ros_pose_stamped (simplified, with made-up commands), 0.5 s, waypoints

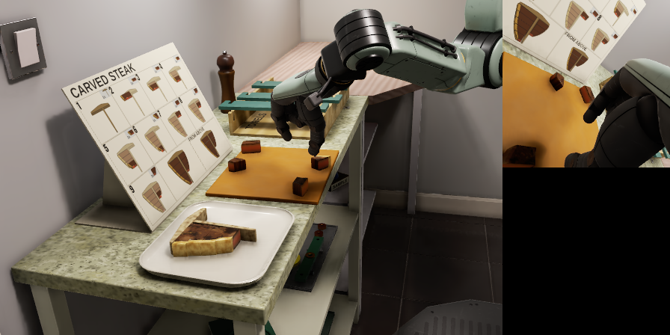R 415 235 94, 5 -30 -95, 88 -44 19, 28, tips 19 24 149, 19 89 150, 8 52 89, -13 48 80. Camera 156 1116 437, 35 -85 -39, -93 -35 -7
pose: {position: {x: 0.4151, y: 0.2353, z: 0.0938}, orientation: {x: 0.847, y: 0.510, z: -0.055, w: 0.143}}
gripper: {position: 0.0279}
thumb: {thumb_x: 0.0193, thumb_y: 0.0236, thumb_z: 0.1490}
index: {index_x: 0.0194, index_y: 0.0889, index_z: 0.1496}
middle: {middle_x: 0.0082, middle_y: 0.0524, middle_z: 0.0892}
ring: {ring_x: -0.0133, ring_y: 0.0484, ring_z: 0.0797}

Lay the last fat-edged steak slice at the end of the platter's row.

pose: {position: {x: 0.4011, y: 0.1694, z: 0.0577}, orientation: {x: 0.869, y: 0.478, z: -0.113, w: 0.065}}
gripper: {position: 0.0280}
thumb: {thumb_x: 0.0192, thumb_y: 0.0231, thumb_z: 0.1490}
index: {index_x: 0.0193, index_y: 0.0886, index_z: 0.1496}
middle: {middle_x: 0.0082, middle_y: 0.0525, middle_z: 0.0894}
ring: {ring_x: -0.0133, ring_y: 0.0484, ring_z: 0.0799}
